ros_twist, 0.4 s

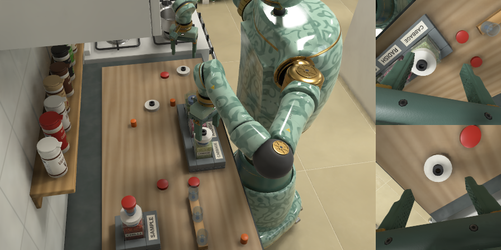R 316 -318 109, 1 0 -100, 92 -39 1, 78. L 329 233 205, 0 1 -100, 79 62 0, 70. Base. Camera 517 1011 1037, -11 -69 -71, -99 16 0

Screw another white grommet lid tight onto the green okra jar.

right_twist: {linear: {x: 0.007, y: 0.011, z: -0.070}, angular: {x: 0.00, y: 0.00, z: 0.00}}
right_gripper: {position: 0.078}
left_twist: {linear: {x: -0.013, y: 0.080, z: 0.030}, angular: {x: 0.01, y: -0.01, z: 1.62}}
left_gripper: {position: 0.070}
cmd_vel: {linear: {x: 0.000, y: 0.000}, angular: {z: 0.000}}
